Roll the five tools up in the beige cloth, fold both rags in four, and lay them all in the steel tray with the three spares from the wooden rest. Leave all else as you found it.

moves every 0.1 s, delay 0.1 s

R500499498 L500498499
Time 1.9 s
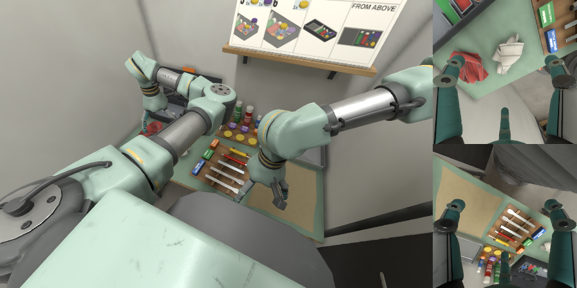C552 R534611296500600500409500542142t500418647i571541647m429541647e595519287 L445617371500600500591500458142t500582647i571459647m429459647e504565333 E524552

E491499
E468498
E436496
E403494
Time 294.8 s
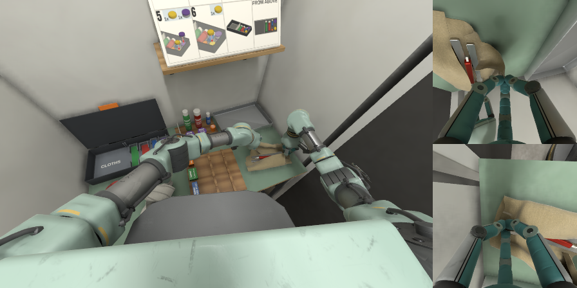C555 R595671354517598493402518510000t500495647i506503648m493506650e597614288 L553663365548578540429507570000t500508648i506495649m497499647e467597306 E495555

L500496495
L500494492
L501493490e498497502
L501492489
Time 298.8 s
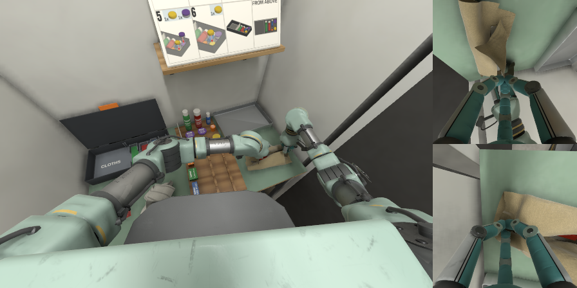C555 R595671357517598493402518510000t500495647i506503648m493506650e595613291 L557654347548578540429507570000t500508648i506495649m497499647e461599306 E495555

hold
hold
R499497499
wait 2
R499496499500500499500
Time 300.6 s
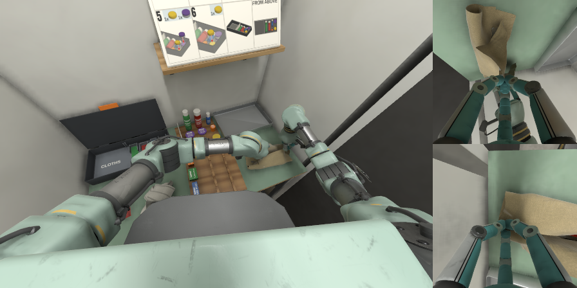C555 R595667359526597496404526510000t500495647i506503648m493506650e594612292 L556654347548578540429507570000t500508648i506495649m497499647e460599306 E495555

R499495499501500498500
hold
hold
hold
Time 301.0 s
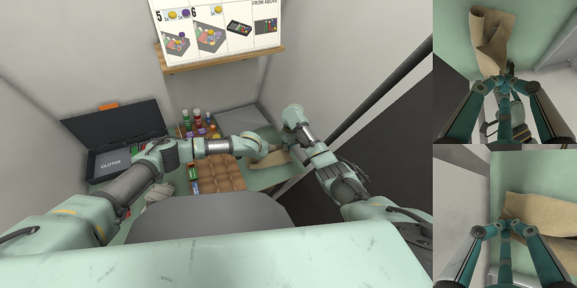C555 R595666359528596497405528510000t500495647i506503648m493506650e594612292 L556654347548578540429507570000t500508648i506495649m497499647e460599306 E495555

hold
L498498499
hold
hold
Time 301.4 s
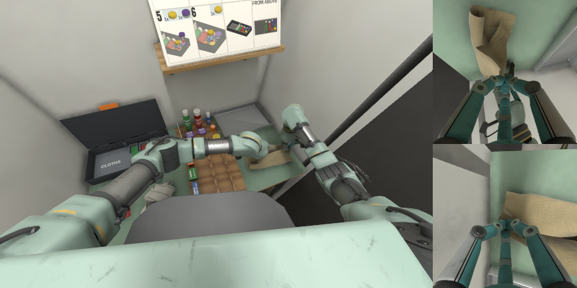C555 R595666359528596497405528510000t500495647i506503648m493506650e594613292 L556654347548578540429507570000t500508648i506495649m497499647e460599306 E495555

hold
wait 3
R499500501
R498501503
R497503505
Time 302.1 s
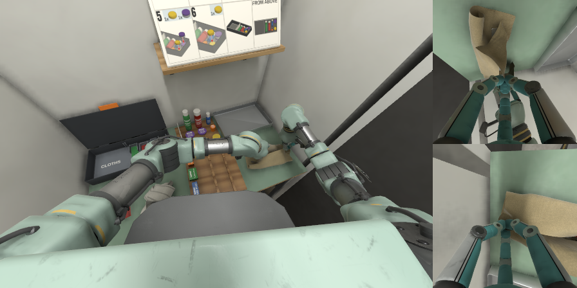C555 R595667360528596497405528510000t500495647i506503648m493506650e594612293 L556654347548578540429507570000t500508648i506495649m497499647e460599306 E495555

R496503506
R496503506
R496503506
R496503506
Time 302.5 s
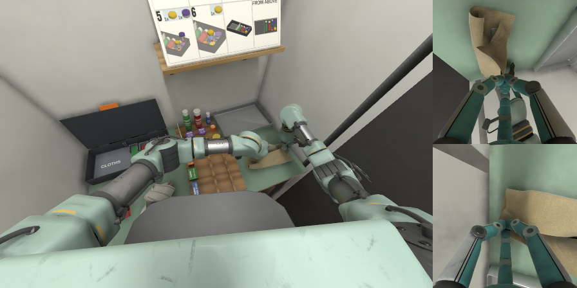C555 R594668362528596497405528510000t500495647i506503648m493506650e592612295 L556654347548578540429507570000t500508648i506495649m497499647e460599306 E495555

R497504505
R497505504
R497505504
R497505504
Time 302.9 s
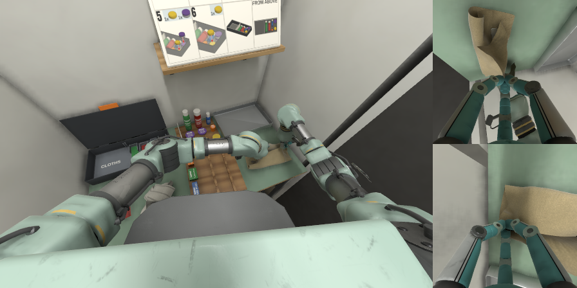C555 R594670364528596497405528510000t500495647i506503648m493506650e590611296 L556654347548578540429507570000t500508648i506495649m497499647e460599306 E495555

R497505504
R498505502
R498505501
R499505499
